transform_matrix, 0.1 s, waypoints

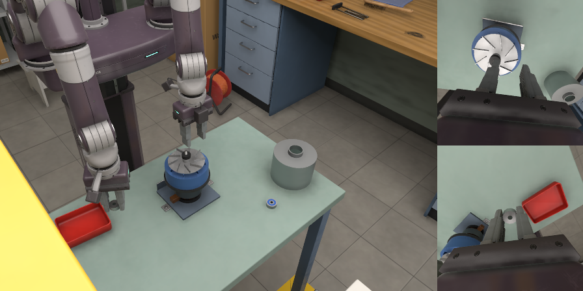R 418 -226 160, -2 1 -100, -52 -86 0, 25. L 385 43 211, 0 1 -100, 0 100 1, 41. Base. Camera 1041 -425 886, -57 49 -66, 64 77 2
right matrix: 0.855 -0.518 -0.021 0.418 -0.518 -0.855 0.009 -0.226 -0.023 0.003 -1.000 0.160; gripper: 0.025
left matrix: -1.000 0.000 -0.005 0.385 0.000 1.000 0.006 0.043 0.005 0.006 -1.000 0.211; gripper: 0.041
base: 0.000 0.000 0.000

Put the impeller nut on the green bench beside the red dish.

right matrix: 0.703 -0.711 -0.010 0.419 -0.711 -0.703 0.003 -0.229 -0.009 0.005 -1.000 0.080; gripper: 0.000
left matrix: -1.000 0.000 -0.001 0.389 0.000 1.000 -0.001 0.012 0.001 -0.001 -1.000 0.205; gripper: 0.045
